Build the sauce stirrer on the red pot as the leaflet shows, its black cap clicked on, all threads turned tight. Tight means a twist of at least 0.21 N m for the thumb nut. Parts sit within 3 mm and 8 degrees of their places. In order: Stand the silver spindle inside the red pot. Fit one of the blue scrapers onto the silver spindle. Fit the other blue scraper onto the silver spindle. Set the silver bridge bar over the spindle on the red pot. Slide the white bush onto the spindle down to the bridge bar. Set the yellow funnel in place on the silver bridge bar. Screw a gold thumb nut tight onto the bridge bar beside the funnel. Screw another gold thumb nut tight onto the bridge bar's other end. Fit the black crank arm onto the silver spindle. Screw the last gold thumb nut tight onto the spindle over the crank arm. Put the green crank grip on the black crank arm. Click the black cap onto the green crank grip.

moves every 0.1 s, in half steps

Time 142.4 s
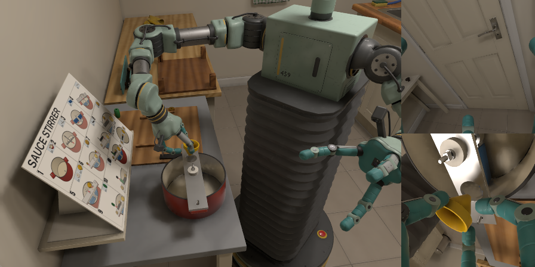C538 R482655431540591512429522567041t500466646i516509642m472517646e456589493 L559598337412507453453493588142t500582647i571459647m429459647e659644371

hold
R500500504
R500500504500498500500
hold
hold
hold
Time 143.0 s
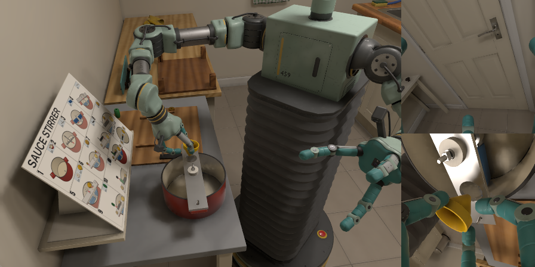C538 R482655431540591513429522566041t500466646i516509642m472517646e456589493 L559598337412507453453493588142t500582647i571459647m429459647e659644371

R500506502
R498516504502498502500
R498524504
R498526504502498502500
R500524502
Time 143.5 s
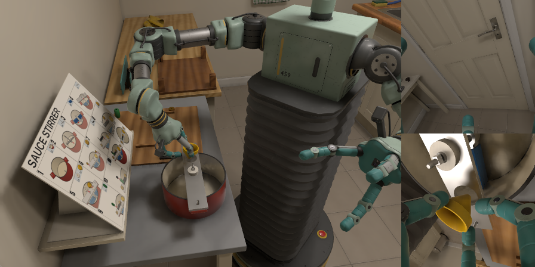C538 R482660431539591514428521566041t500466646i516509642m472517646e456591492 L559598337412507453453493588142t500582647i571459647m429459647e659644371

R500522502
R500514502
hold
hold
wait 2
R502500502
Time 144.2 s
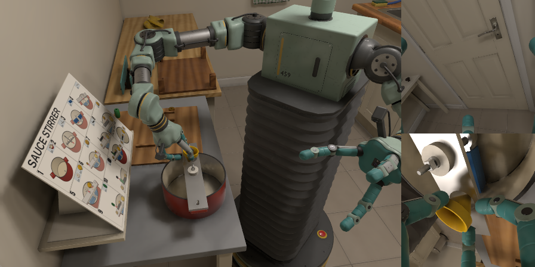C538 R482662431539591514428521566041t500466646i516509642m472517646e456593492 L559598337412507453453493588142t500582647i571459647m429459647e659644371

R502504502
R502508502
R500508502
R500508504
R500508504
